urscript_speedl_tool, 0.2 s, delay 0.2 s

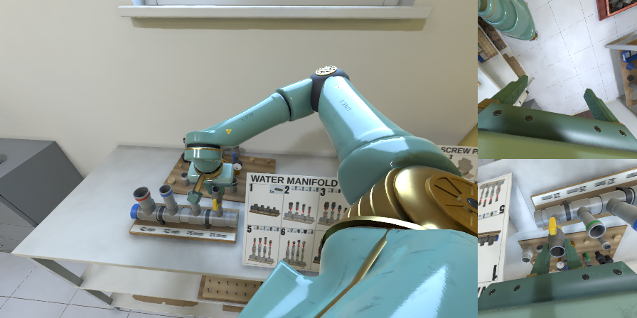R -68 440 375, 3 97 25, -100 1 9, 27. L -522 112 -386, 0 100 0, -70 0 -72, 110. Base. Head -46 40. Camera 641, 0 64 77, 100 0 0

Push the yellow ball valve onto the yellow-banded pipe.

speedl(in_tool([-0.001, -0.001, 0.000, 0.00, -0.01, 0.00]), a=5) # right
rq_move(168) # right
speedl(in_tool([0.000, 0.000, 0.000, 0.00, 0.00, 0.00]), a=5) # left
rq_move(0) # left
set_base([0.000, 0.000, 0.00])
set_head([0.00, 0.00])
